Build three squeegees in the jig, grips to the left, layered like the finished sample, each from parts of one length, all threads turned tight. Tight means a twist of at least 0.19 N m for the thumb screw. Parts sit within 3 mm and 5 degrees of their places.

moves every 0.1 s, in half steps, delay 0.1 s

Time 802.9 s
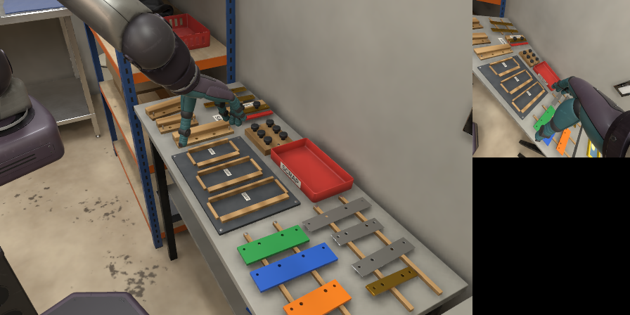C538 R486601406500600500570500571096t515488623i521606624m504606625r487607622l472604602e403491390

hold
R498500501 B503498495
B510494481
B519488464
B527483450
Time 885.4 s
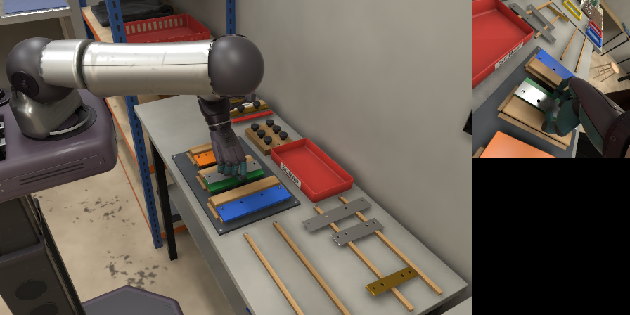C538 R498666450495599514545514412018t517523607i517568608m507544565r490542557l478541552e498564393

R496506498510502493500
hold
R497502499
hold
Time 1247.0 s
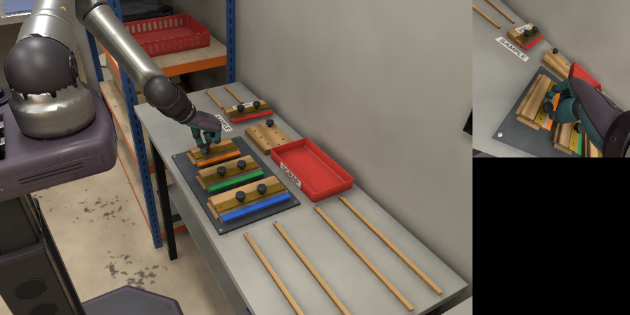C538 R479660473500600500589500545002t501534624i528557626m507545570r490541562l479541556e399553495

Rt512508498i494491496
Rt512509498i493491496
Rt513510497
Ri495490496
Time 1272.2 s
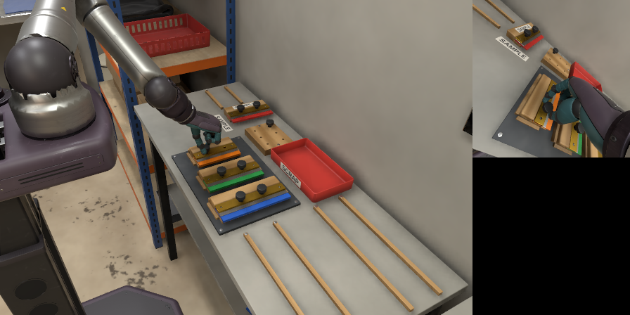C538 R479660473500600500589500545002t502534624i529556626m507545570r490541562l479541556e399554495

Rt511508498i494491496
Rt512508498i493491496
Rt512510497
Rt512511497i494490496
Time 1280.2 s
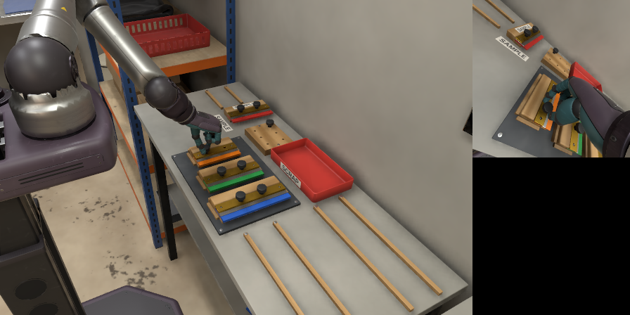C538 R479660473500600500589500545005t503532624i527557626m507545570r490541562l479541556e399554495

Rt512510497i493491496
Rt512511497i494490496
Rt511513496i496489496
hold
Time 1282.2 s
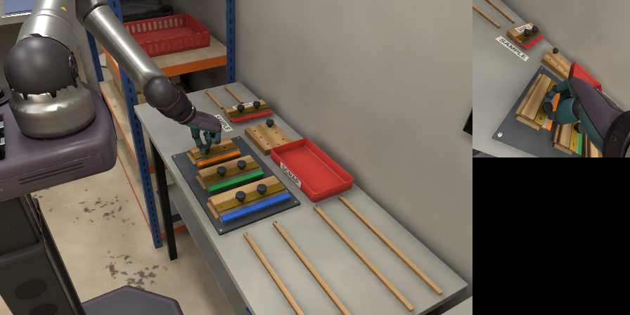C538 R479660473500600500589500545005t504531625i526559626m507545570r490541562l479541556e399554495

Rt512511497i494490496
Rt512512497
Ri497489496
Rt504500500i497501500
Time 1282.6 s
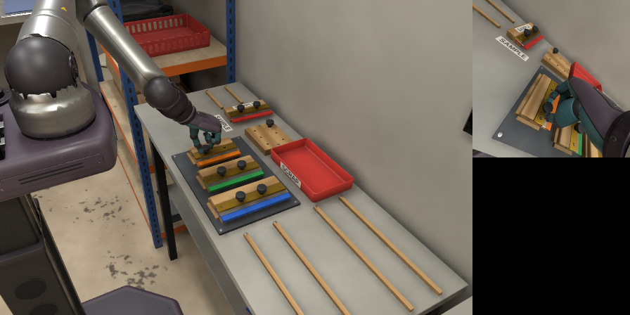C538 R479660473500600500589500545011t511528625i518561626m507545570r490541562l479541556e399554495

Rt502497499i498504500
Rt502496499i500505500
Rt498497500i503504500
Rt491500500i509501500
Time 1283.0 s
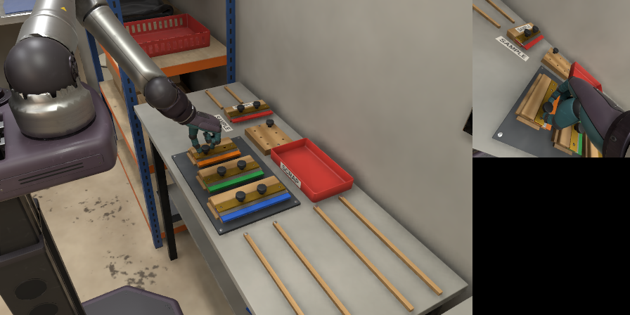C538 R479660473500600500589500545015t514525624i515565626m507545570r490541562l479541556e399554495

Rt486504500i513496500
Rt486508500i513493500
Rt493509500i507492500
Rt502511500i499490499
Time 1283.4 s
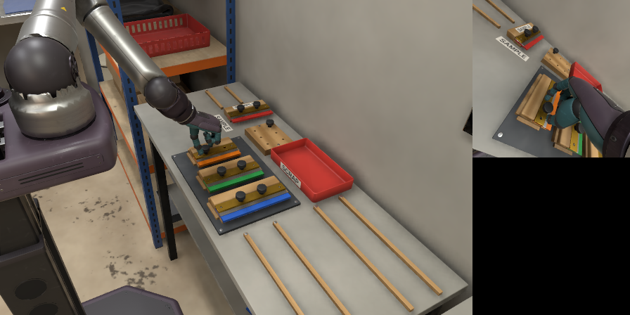C538 R479660473500600500589500545013t502526625i528563626m507545570r490541562l479541556e399554495

Rt509513499i493487497
Rt510512498i493488496
Rt511507499i495491497
Rt511506499i495491496
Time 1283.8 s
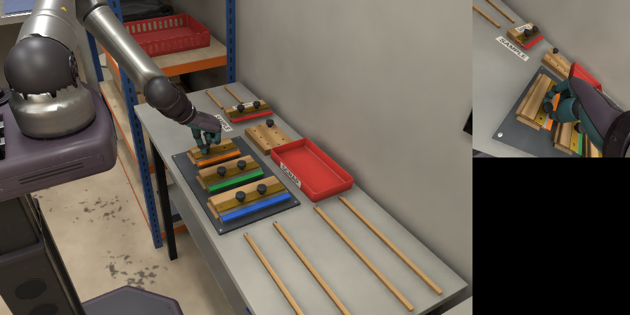C538 R479660473500600500589500545002t501534625i528557626m507545570r490541562l479541556e399554495

Rt512506499i494492496
Rt512508498i493491496
Rt512509498i493491496
Rt512510497i494490496
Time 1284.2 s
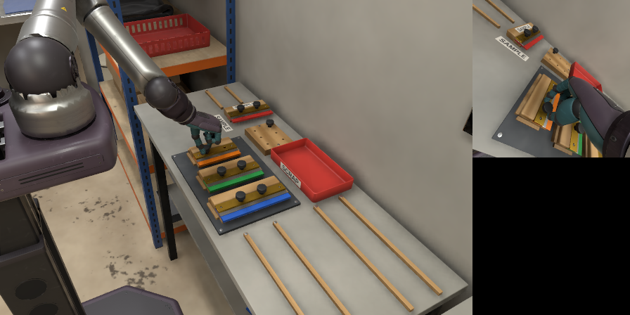C538 R479660473500600500589500545006t505531625i525559626m507545570r490541562l479541556e399554495

Rt512511497i495489496
Rt511513496
Ri499488496
Rt504498500i499503500
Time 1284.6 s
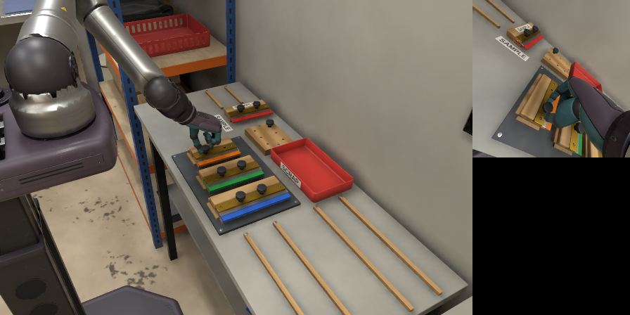C538 R479660473500600500589500545011t512527625i516561626m507545570r490541562l479541556e399554495

Rt502496500i499506500
Rt500496500i501505500
Rt494499500i506502500
Rt488503500i512498500
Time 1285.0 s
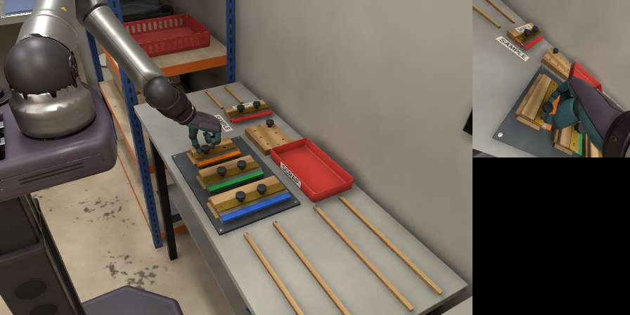C538 R479660473500600500589500545017t514524625i515566626m507545570r490541562l479541556e399554495

Rt486507500i514494500
Rt490508499i510493499
Rt498509499i502491499
Rt506511499i495488497
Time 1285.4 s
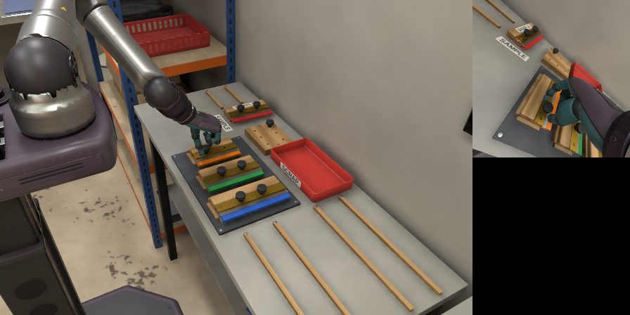C538 R479660473500600500589500545010t500529625i530562626m507545570r490541562l479541556e399554495

Rt510512499i493487497
Rt511507500i494491497
hold
Rt511507499i494492497
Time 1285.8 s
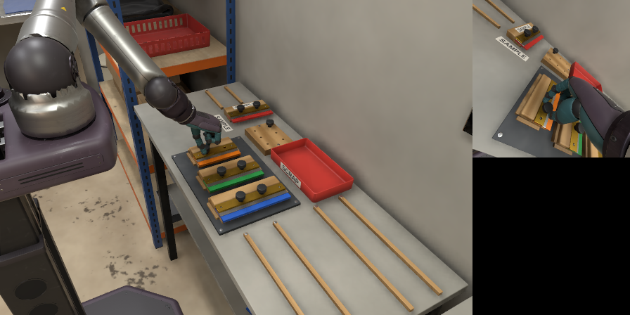C538 R479660473500600500589500545002t502534624i528556626m507545570r490541562l479541556e399554495

Rt512508498i494492496
Rt513508498i494491496
Rt513509497i494491496
Rt513511497i495490496
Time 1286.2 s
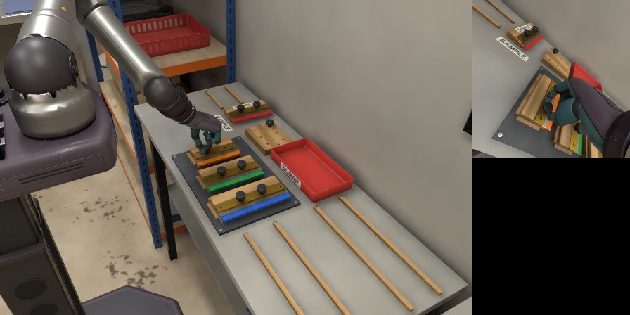C538 R479660473500600500589500545007t505530625i524559626m507545570r490541562l479541556e399554495

Ri495489496
Rt511513496
Rt506499500i497502500
Rt504496500i499505500
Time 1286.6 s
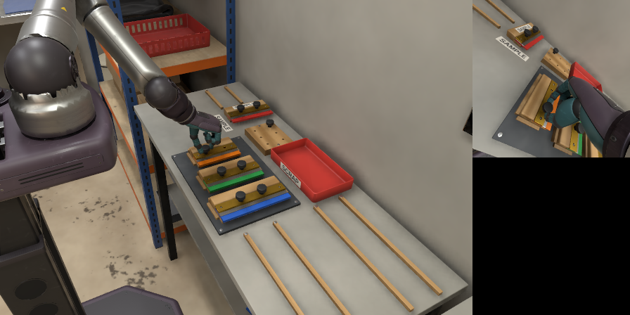C538 R479660473500600500589500545011t511528625i516561626m507545570r490541562l479541556e399554495

Rt503496500i500506500
R499500498t498497500i505504500
Rt490501500i510500500
Rt486505500i514495500
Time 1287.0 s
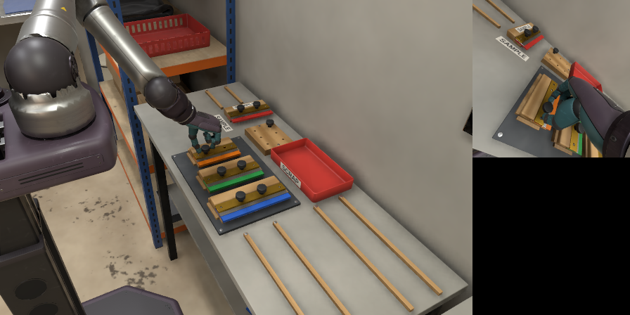C538 R479660473500600500589500545017t514523625i516567626m507545570r490541562l479541556e399554495

Rt487508500i512493500
Rt495509499i505492499
Rt504511499i498489498
Rt510513499i493487497
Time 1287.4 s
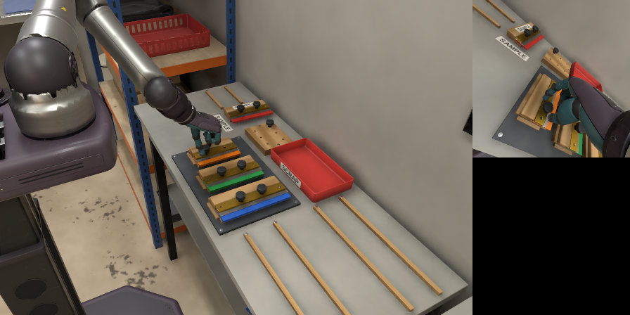C538 R479660473500600500589500545008t499530625i531560626m507545570r490541562l479541556e399554495

Rt511508500
Ri494491497
Rt511507499
Rt512507498i494492496
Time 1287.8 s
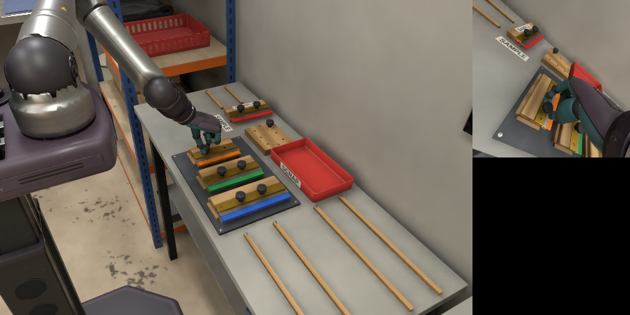C538 R479660473500600500589500545002t502533625i528557626m507545570r490541562l479541556e399554495

Rt513508498i493492496
Rt514508498i493492496
Rt514509497i494491496
Rt514511497i495490496
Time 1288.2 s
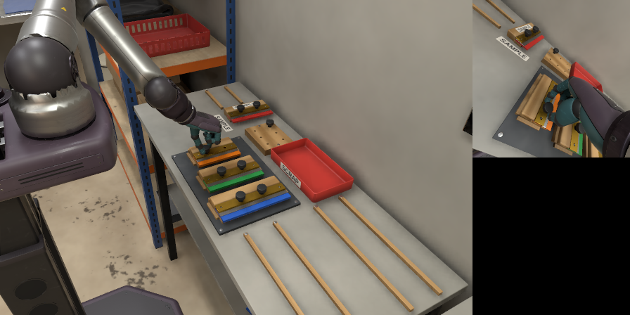C538 R479660473500600500589500545007t504530624i523559626m507545570r490541562l479541556e399554495

Ri496489496
Rt510512497i498489496
Rt508506498i499495498
Rt508498500i499503500
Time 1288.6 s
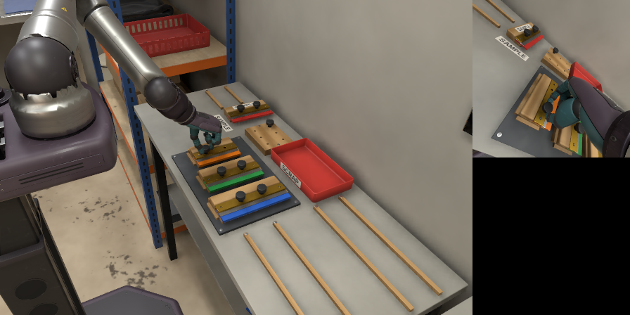C538 R479661473500600500589500545010t508528624i517561626m507545570r490541562l479541556e399554495

Rt507494500i499506500
R497498499501500502500
hold
hold
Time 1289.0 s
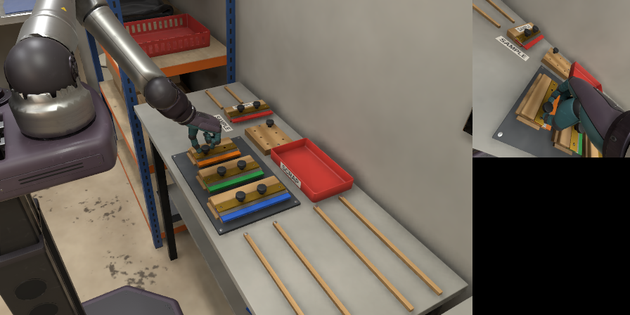C538 R479660473500600500589500545017t515524624i516566625m507545570r490541562l479541556e399554495

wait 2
Rt500502501i500502500m499500502r500500502l500499501
Rr500499503l500500502
Rr500499503l500500502
R499500498500480500500m500500502r500500502l500500502
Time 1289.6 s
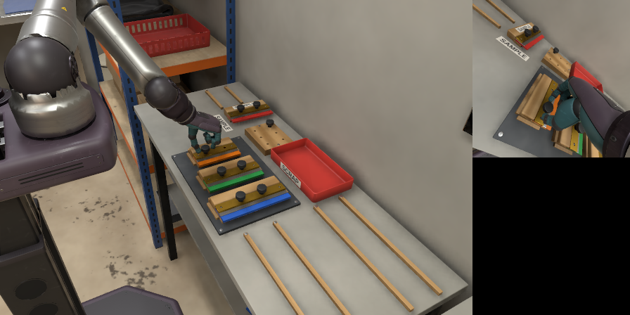C538 R479660473500600500589500545018t515524625i516568625m506545571r490541564l478540557e400554495

R499502498499454498500i499501500r500500501
R498502497499452498500m500499501
R498502497500470500500m500499501
Rl501499501
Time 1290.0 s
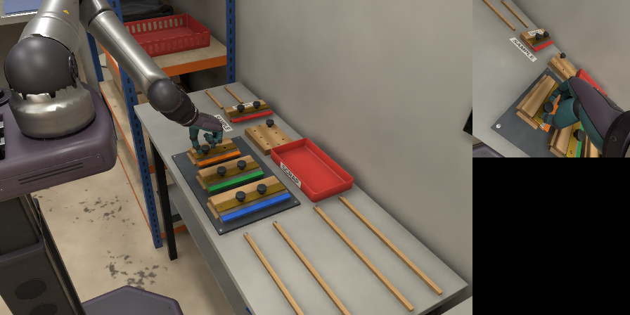C538 R479661473500600499579500561018t515524625i515569625m506545573r490540566l478540559e402560497

Rm500499501
hold
Rt500504500i500497500
Rt500507500i500495500
Ri500494500
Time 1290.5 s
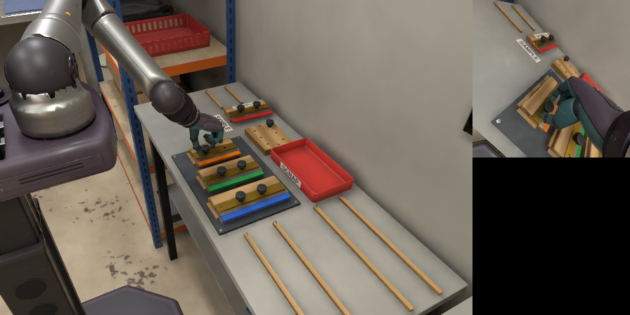C538 R479661473500600500576500565016t515525625i515569626m506543574r490540566l479539560e403561497

Rt500501499i500494500
Rt500504499i500497500
Rt502523493i503481493m500500498r500500498l500500499
Rt504539484i506467484m500500497r500500497l500500497
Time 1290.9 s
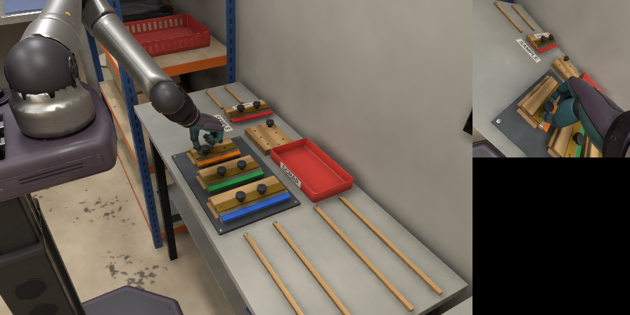C538 R479661473500600500576500565012t515527625i515564626m506543574r490540566l479539559e403561497

Rt506547476i509459476m500500497
R499500498500498500500m500500497r500500497l501500497
Rm500500497r500500497l501501498
Ri509459476m500500497l501501498
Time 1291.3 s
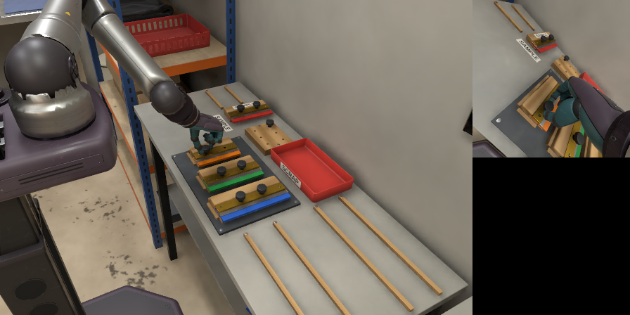C538 R479661473500600500576500565008t515530625i515563625m506543570r490540562l479539556e403561497

R500500500500508500500m500500497r500500497l500500498
R500500500500518500500m500500497l500500498
R499502498500526500500
R501502497500530500500t508545476m500500497r500501498l500501498
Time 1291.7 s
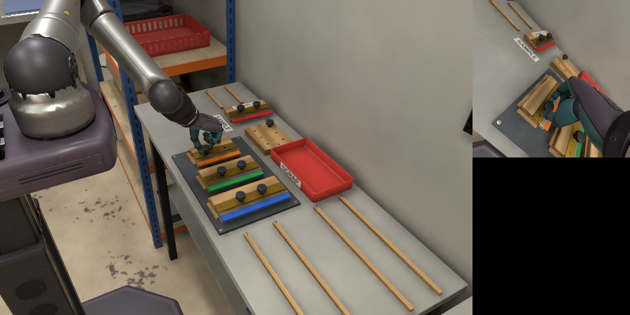C538 R479661473500600499579500561008t513530624i515563625m506544567r490540559l479540554e402560497

R501502497500530500500
R501502497500530500500
R501502497500530500500t511545476m500501498r500501498l500501499e470492494
R502502496500532500500e462500493
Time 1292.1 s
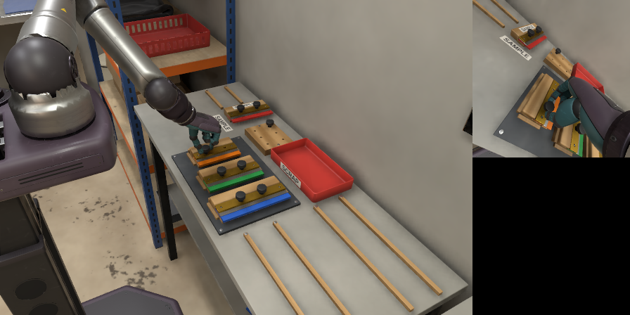C538 R479661473500600500589500546008t510530624i516563625m507544564r490541558l479541552e399556496

R501502494499530498500e461506492
R501502494499528498500t514545476r499502499e468504492
R501502494500522500500
R501502494500520500500e485498495
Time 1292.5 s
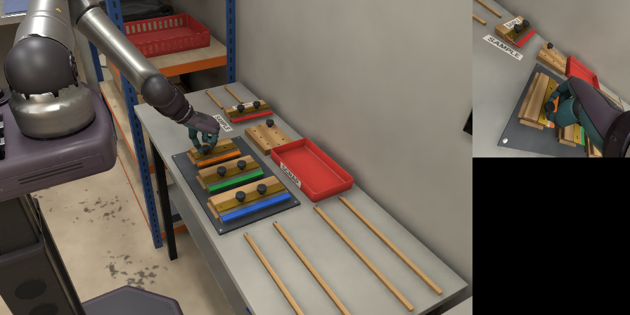C538 R479661473500600500595500530008t508531624i516563625m507545563r490542556l478542551e393555494

R501502494500516500500t517545476
R501502494499514498500e483504496
R501502494500510500500e487506499
R501502494498508501500e484512498
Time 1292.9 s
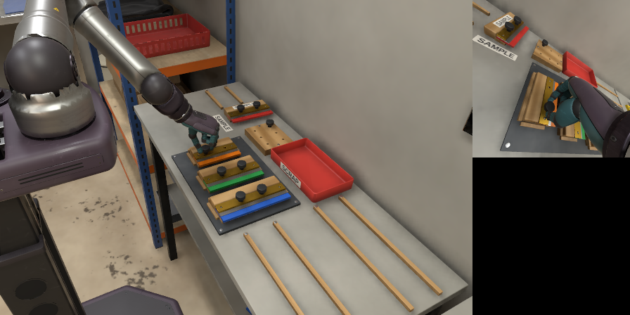C538 R479661473500600500598500522008t509530624i516563625m507545563r490543556l478542551e391555494

R501502494498508501500t518545475i508460477
hold
Re490508499
R499502496500504500500
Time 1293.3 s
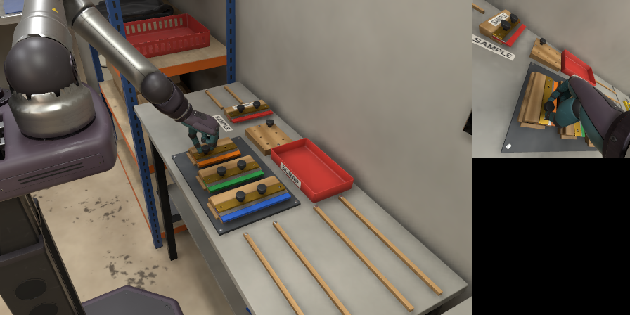C538 R479661473500600500598500519008t510530624i516563625m507545563r490543556l478542551e389556493

hold
hold
R502502496t517545474
hold
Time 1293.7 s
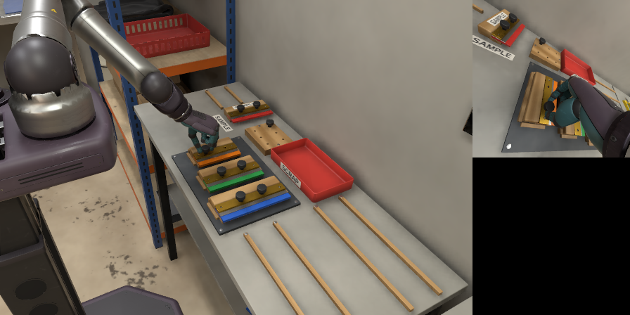C538 R479661473500600500598500518008t511531624i516563625m507545563r490543556l478542551e388557493

R502502496500508500500
R501502497500518500500e493488497
R501502497500526500500e492484495
R501502497500530500500
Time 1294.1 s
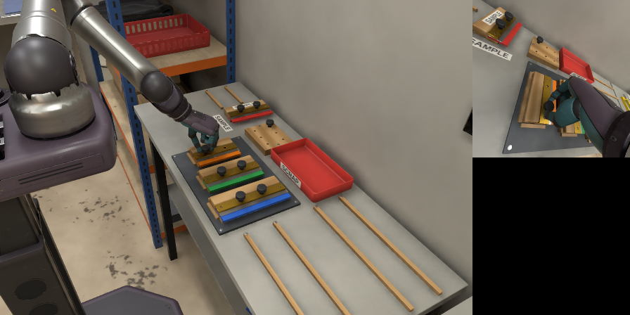C538 R479661473500600500599500512008t513531624i516563625m507545563r490543556l478542551e388556493

R502502499500530500500t516545474i509460477e509470496
R502502499500528500500
R501502497499524498500
R502502499500520500500
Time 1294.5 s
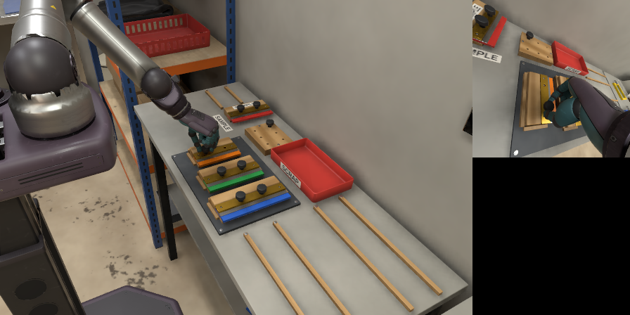C538 R479661473500600500600500496009t514531624i515563625m507545563r490543556l478542551e389551492

R502502499500516500500
R502502499500514500500
R502502499502512499500
Rt508544475i509461478
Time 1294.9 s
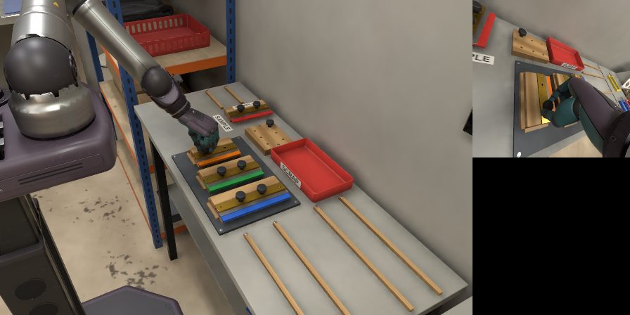C538 R478661472500600499599500487008t521531624i515563625m507545563r490543556l478542551e392547492

R504502502502506499500
R504502502500506500500
hold
Rt506544476i510460478
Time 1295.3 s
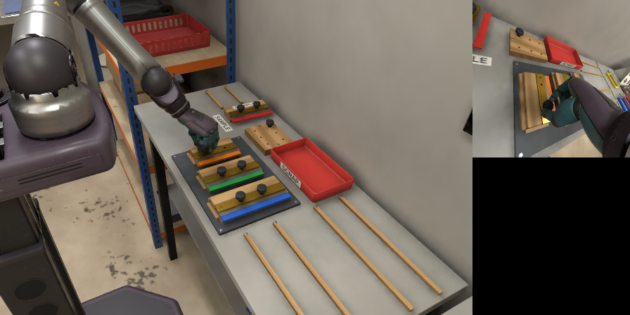C538 R478661472500600499599500484008t521531624i515563625m507545563r490543556l478542551e394545491

hold
hold
R502500499500500500500
hold
Rt505544476i509460477
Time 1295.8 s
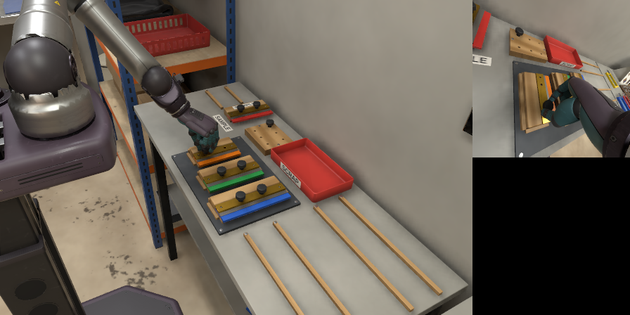C538 R478661472500600499599500484008t521531624i515563625m507545563r490543556l478542551e394544491

R502500499
R501500497500500500500
hold
hold
Rt504543477i510459477
R501500497500500500500
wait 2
Rt503543477i510459476
Rt502542479i509460478
Rt501522493i504479493
Rt501500500i500501500
Rt501498500i500503500
R499500498t500497500i499504500
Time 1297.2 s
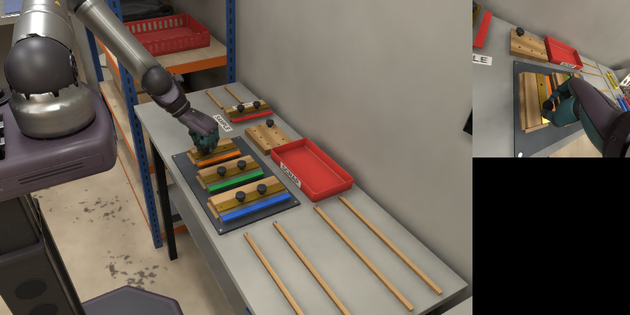C538 R478661472500600499599500485010t520529625i516564625m507545563r490543556l478542551e394545491

Rt498490499i499509500m500499503r500498502l500499502
Rt496490499i500509500m500499507r500499504l501497503
Rt496494500i500504500m500498507r501497504l501498505
Rt497499500m500500506r500499506l500499503
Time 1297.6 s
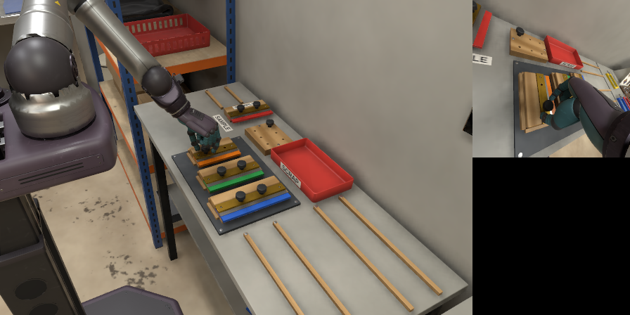C538 R478661472500600499599500485022t519521624i515573625m507544566r490541558l478540553e394545491

Rt498502500i500498500m500500505r500499503l500500502
Rr500500502l500500502
Rr500500502
Rl501500502
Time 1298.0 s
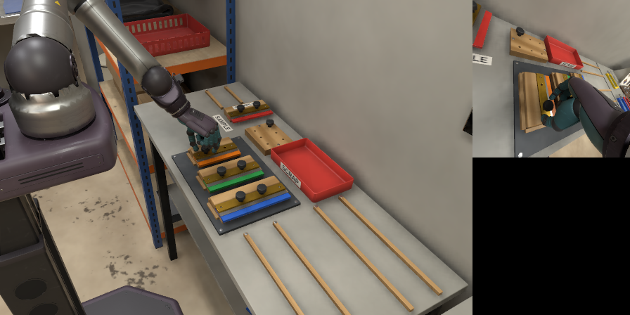C538 R478661472500600499599500485022t515521624i515573625m507543573r490540563l478539557e394545491

Rm500501501r500500502
Rr500500502l501500502
hold
Rl500500501
R506486501502502499500
R512466507502504499500
R531458523502498499500
